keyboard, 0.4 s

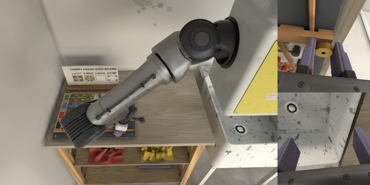R 564 715 643, -13 99 -2, -95 -13 -27, 94. L -98 863 536, -28 96 1, -2 0 -100, 29. Base. Camera 1743, 0 74 67, 100 0 0

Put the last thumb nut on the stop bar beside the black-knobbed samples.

L> z15
